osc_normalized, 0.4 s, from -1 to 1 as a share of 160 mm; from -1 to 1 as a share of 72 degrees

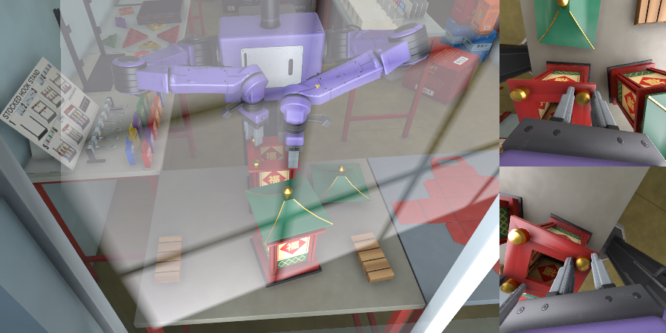R 310 -71 209, 0 0 -100, -80 -60 0, 33. L 418 40 208, 0 0 -100, 99 -11 0, 33. Base. Camera 1232 -91 971, -72 0 -69, 4 100 -4

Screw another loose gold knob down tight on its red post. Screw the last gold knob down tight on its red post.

[0.000, -0.002, 0.001, -0.002, 0.003, 0.012, 1.00, 0.002, 0.000, -0.004, 0.001, -0.001, 0.021, 1.00, 0.000, 0.000, 0.000]
